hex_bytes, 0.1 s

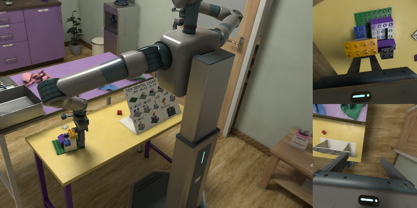R 230 668 1892, 0 100 0, 72 0 69, 128. L -331 1098 1246, 0 100 0, -50 0 87, 30. Base. Camera 1134, 5 54 84, 100 -9 0

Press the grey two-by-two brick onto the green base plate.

8008008008008008000007FF7F983E800800800FF8800800800
